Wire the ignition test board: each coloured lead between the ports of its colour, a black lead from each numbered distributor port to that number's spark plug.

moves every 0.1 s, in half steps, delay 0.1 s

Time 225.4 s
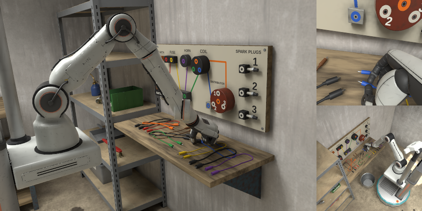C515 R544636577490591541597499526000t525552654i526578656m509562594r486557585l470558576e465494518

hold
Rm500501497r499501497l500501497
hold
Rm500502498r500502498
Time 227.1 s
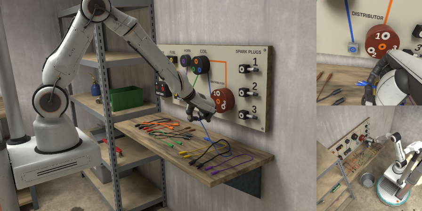C515 R541603573490591541597499525000t525553655i526578657m509564589r485561579l469559572e446476510

R509434493
R509432493500502500500
R509432493498502500500
R511428493498502498500
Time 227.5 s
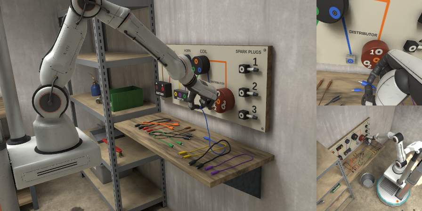C515 R543589572491591540597499524000t525553655i526578657m509564589r485561579l469559572e439472508

R511424491498504498500
R510418487500506498500
R511410481499506496500
R509406475499508496500
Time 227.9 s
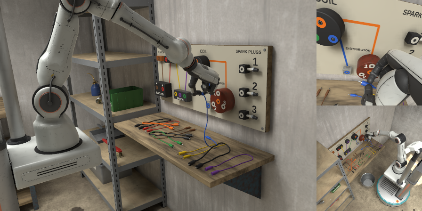C515 R546572570494591540598497521000t525553655i526578657m509564589r485561579l469559572e431468506

R510400473499508496500
R508400471497510496500
R510398469495512493500
R508398471495514493500
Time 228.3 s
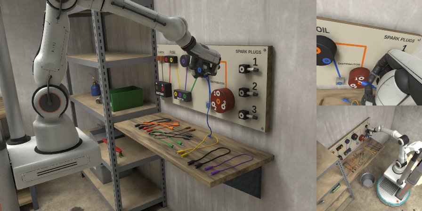C515 R548550565501592539599493513000t525553655i526578657m509564589r485561579l469559572e421465502

R508398471497514494500
R508400471497514494500
R508398471495514491500
R500398472495512491500
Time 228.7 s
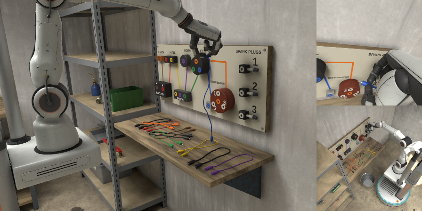C515 R551528559510593536599488502000t525553655i526578657m509564589r485561579l469559572e413463500

R492396473495514493500
R478400471495514493500
R465406473495514491500
R453418476495514491500
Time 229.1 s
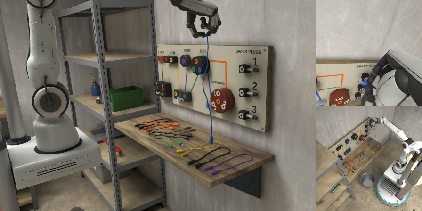C515 R548506553520593531598482492000t525553655i526578657m509564589r485561579l469559572e406462498

R448434479497512494500
R450458485497510496500
R457482490496506497500
R473496494
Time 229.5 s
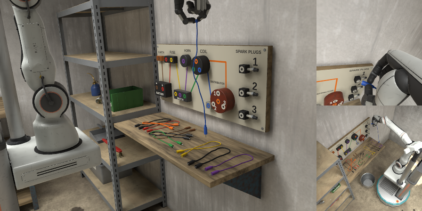C515 R538494549528592527596476484000t525553655i526578657m509564589r485561579l469559572e394462494

R490500497500500502500
hold
hold
hold
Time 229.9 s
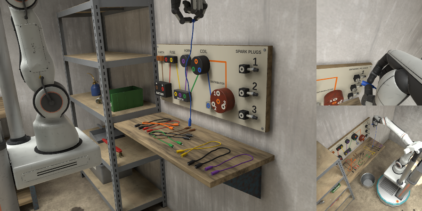C515 R536493549528592526596476483000t525553655i526578657m509564589r485561579l469559572e392463493

hold
R497500496
R497502494
hold
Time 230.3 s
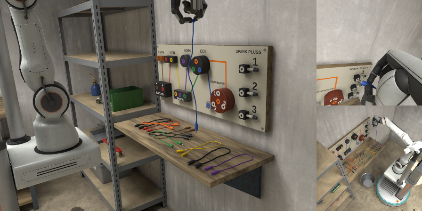C515 R536493549528592526596476483000t525553655i526578657m509564589r485561579l469559572e392463493

hold
hold
hold
hold
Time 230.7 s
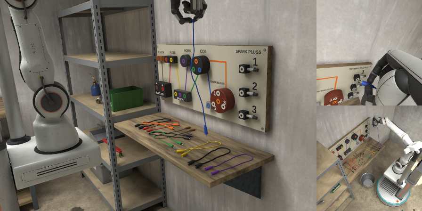C515 R536494549528592526596476483000t525553655i526578657m509564589r485561579l469559572e391463493

hold
hold
hold
hold
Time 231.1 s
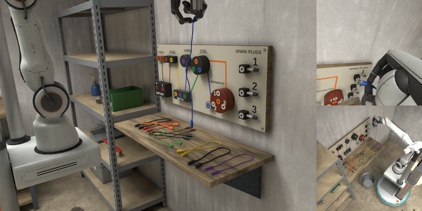C515 R536494549528592526596476483000t525553655i526578657m509564589r485561579l469559572e391463493

hold
hold
hold
hold
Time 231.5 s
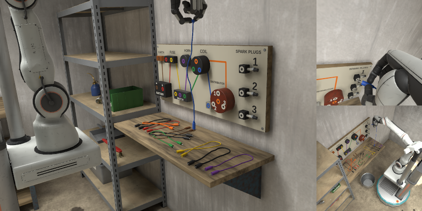C515 R536494549527592526596476483000t525553655i526578657m509564589r485561579l469559572e391463493

hold
hold
hold
hold
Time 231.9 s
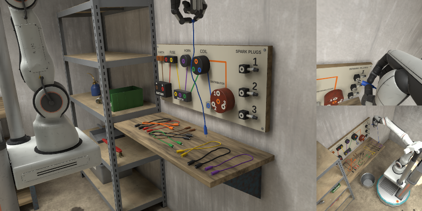C515 R536494549528592526596476483000t525553655i526578657m509564589r485561579l469559572e391463493

hold
hold
hold
hold
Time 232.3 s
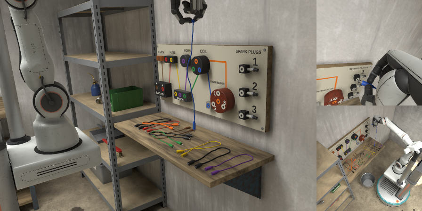C515 R536494549528592526596476483000t525553655i526578657m509564589r485561579l469559572e391463493

hold
hold
hold
hold
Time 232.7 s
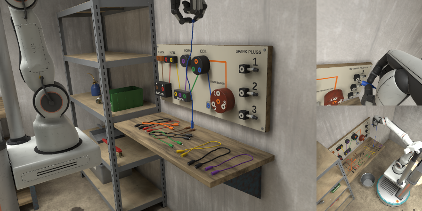C515 R536494549528592526596476483000t525553655i526578657m509564589r485561579l469559572e391463493

hold
hold
Rt501525485i505476484
hold
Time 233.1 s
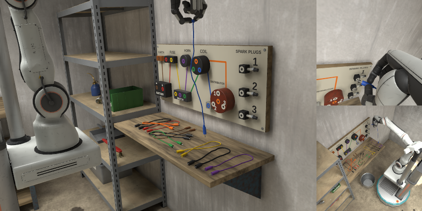C515 R536494549528592526596476483000t525553655i526578657m509564589r485561579l469559572e391463493

hold
hold
hold
hold
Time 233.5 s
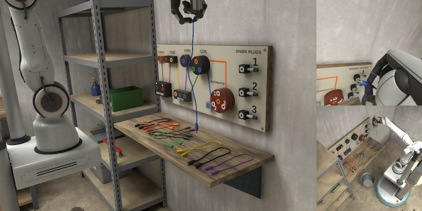C515 R536494549527592526596476483000t525553654i526578657m509564589r485561579l469559572e391463493

hold
hold
hold
hold
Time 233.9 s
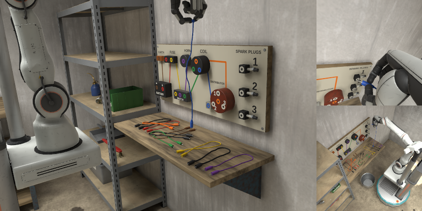C515 R536494549528592526596476483000t525553654i526578657m509564589r485561579l469559572e391463493

hold
hold
hold
hold
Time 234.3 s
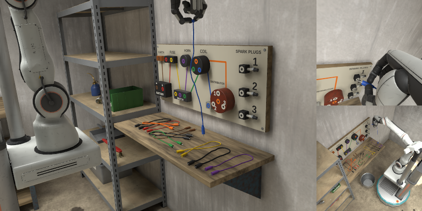C515 R536494549528592526596476483000t525553654i526578657m509564589r485561579l469559572e391463493

hold
hold
hold
hold
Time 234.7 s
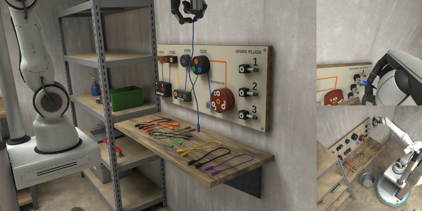C515 R536494549528592526596476483000t525553654i526578657m509564589r485561579l469559572e391463493

hold
hold
hold
hold
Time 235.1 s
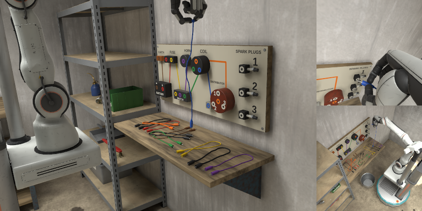C515 R536494549528592526596476483000t525553654i526578657m509564589r485561579l469559572e391463493

hold
hold
hold
hold
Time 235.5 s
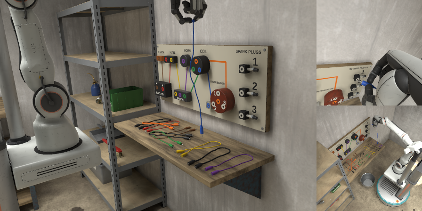C515 R536494549528592526596476483000t524553654i526578657m509564589r485561579l469559572e391463493

hold
hold
hold
hold
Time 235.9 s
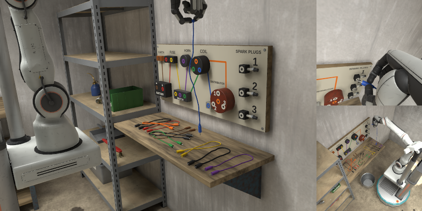C515 R536494549528592526596476483000t524553654i526578657m509564589r485561579l469559572e391463493

hold
hold
hold
hold
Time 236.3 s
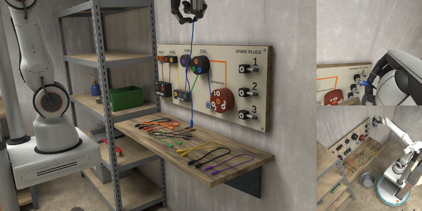C515 R536494549528592526596476483000t524553654i526578657m509564589r485561579l469559572e391463493

hold
hold
hold
Rt503525486
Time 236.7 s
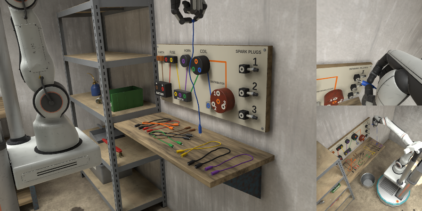C515 R536494549528592526596476483000t524553654i526578657m509564589r485561579l469559572e391463493

hold
hold
hold
hold
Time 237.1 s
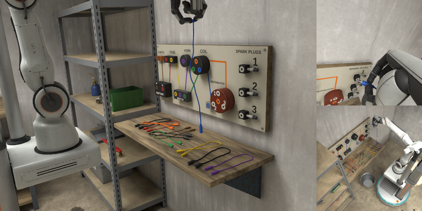C515 R536494549528592526596476483000t525553655i526578657m509564589r485561579l469559572e391463493

hold
hold
hold
hold
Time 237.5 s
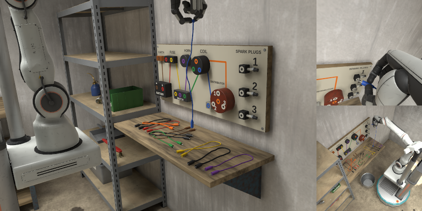C515 R536494549528592526596476483000t525553655i526578657m509564589r485561579l469559572e391463493

hold
hold
hold
hold
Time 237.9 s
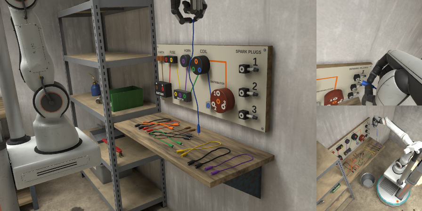C515 R536494549528592526596476483000t525553655i526578657m509564589r485561579l469559572e391463493

hold
hold
hold
hold
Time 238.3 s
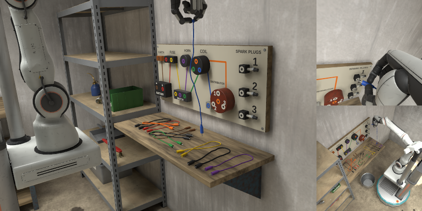C515 R536494549528592526596476483000t525553655i526578657m509564589r485561579l469559572e391463493

hold
hold
hold
hold
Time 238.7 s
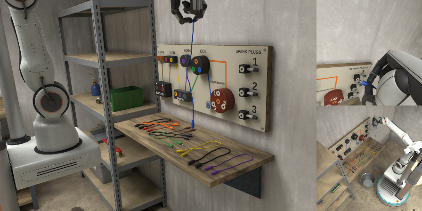C515 R536494549528592526596476483000t525553655i526578657m509564589r485561579l469559572e391463493

hold
hold
hold
hold
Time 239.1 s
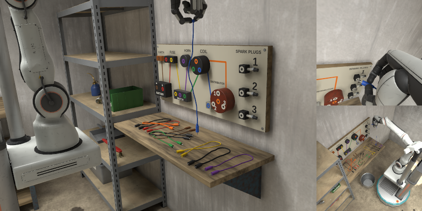C515 R536494549527592526596476483000t525553655i526578657m509564589r485561579l469559572e391463493

hold
hold
hold
hold
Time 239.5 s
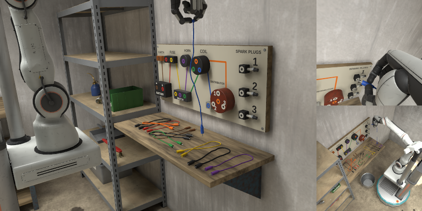C515 R536494549528592526596476483000t525553655i526578657m509564589r485561579l469559572e391463493

hold
hold
hold
hold
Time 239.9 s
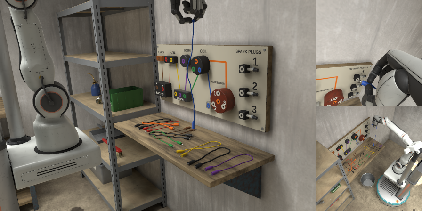C515 R536494549528592526596476483000t525553655i526578657m509564589r485561579l469559572e391463493

hold
hold
hold
hold
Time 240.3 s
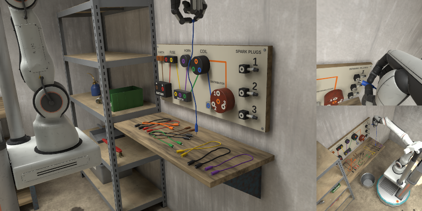C515 R536494549528592526596476483000t525553655i526578657m509564589r485561579l469559572e391463493

hold
hold
hold
hold
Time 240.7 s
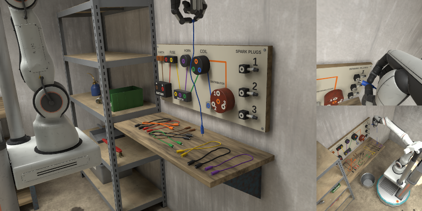C515 R536494549528592526596476483000t525553655i526578657m509564589r485561579l469559572e391463493

hold
hold
hold
hold
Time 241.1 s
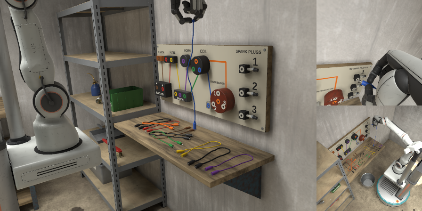C515 R536494549528592526596476483000t525553655i526578657m509564589r485561579l469559572e391463493

R479502491
R457506486500502500500
R438508484499506496500
R427514488497510496500
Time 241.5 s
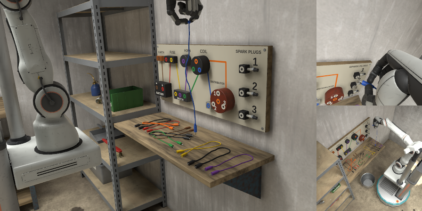C515 R530495547528592526595476482000t525553655i526578657m509564589r485561579l469559572e387463491

R418520493497510496500
R416524497497512496500
R415526499497512496500
R419526501497512496500
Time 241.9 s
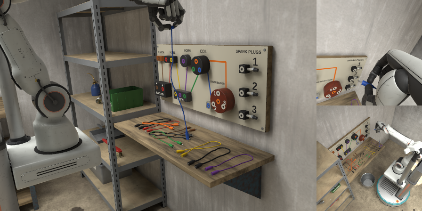C515 R513499546536591521592470474000t525553655i526578657m509564589r485561579l469559572e374468481

R425534502497512496500
R431544501495512495500
R445566503495514495500
R463584505497514496500
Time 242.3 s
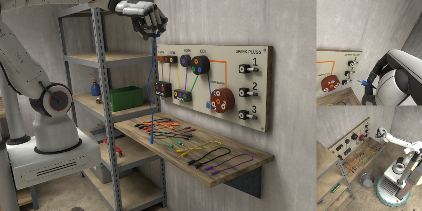C515 R498507547543589515587464467000t525553655i526578657m509564589r485561579l469559572e371473466

R479602505497516496500
R485606504495516495500
R487608506495514495500
R489606507497514494500
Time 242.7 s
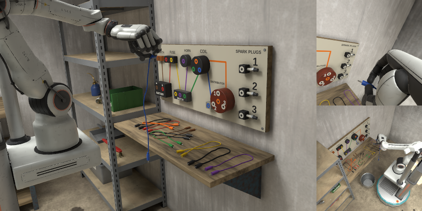C515 R493528548549587508581458458000t525553655i526578657m509564589r485561579l469559572e379472463

R489608505497516494500
R491606505495514493500
R497602510495514495500
R506596517497514496500
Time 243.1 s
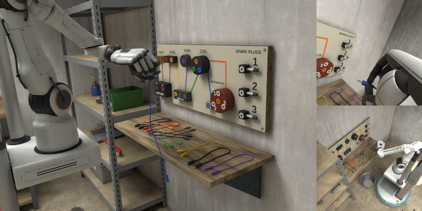C515 R492551549555584499573452451000t525553655i526578657m509564589r485561579l469559572e390465476

R523578527497514494500
R538562533497514494500
R551556543497514496500
R556552546497512496500
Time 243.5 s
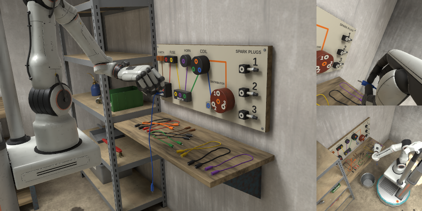C515 R498567556558581491564447444000t525553655i526578657m509564589r485561579l469559572e404462503

R562552551497512494500
R566554553497514492500
R567554555497514492500
R569556556497512492500
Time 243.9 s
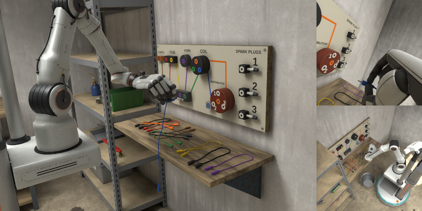C515 R514580569561577481554442439000t525553655i526578657m509564589r485561579l469559572e422474536

R571556558497514490500
R569554556497514490500
R566550553497512492500
R559540544499510494500
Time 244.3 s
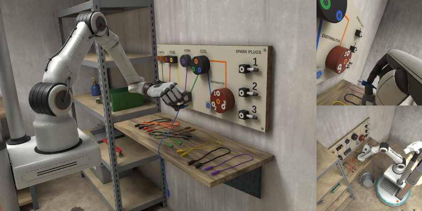C515 R527591580563572472544437435000t525553655i526578657m509564589r485561579l469559572e432488551

R552526535501506494500
R543516528
R532510520
R515502508500498500500
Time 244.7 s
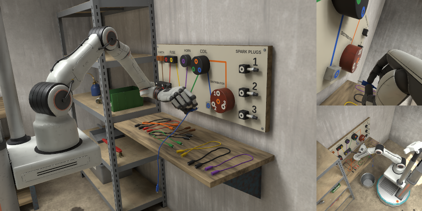C515 R538597588564570468538436434000t525553655i526578657m509564589r485561579l469559572e440503560

hold
R498496498502498498500t504524486
hold
hold
